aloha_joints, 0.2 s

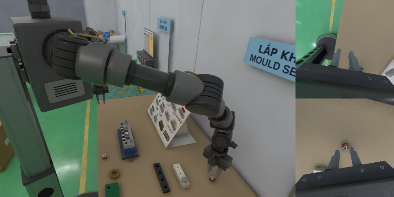R joints 73 42 -125 60 -43 10 -66, 524 -489 49, 0 0 -100, 4 -100 0, 31. L joints 81 39 -125 130 -61 -31 64, 319 273 144, 0 0 -100, 94 -35 0, 26. Torso joints 915. Base. Camera -53 -774 728, 52 72 -46, 81 -59 0
[1.412, 0.685, -2.190, 2.268, -1.059, -0.539, 1.119, 0.24, 1.275, 0.732, -2.177, 1.043, -0.756, 0.170, -1.153, 0.28, 0.915, 0.000, 0.000, 0.000]

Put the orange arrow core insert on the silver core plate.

[1.412, 0.685, -2.190, 2.267, -1.059, -0.538, 1.118, 0.24, 1.226, 0.696, -2.178, 0.964, -0.724, 0.196, -1.169, 0.28, 0.915, 0.000, 0.000, 0.000]
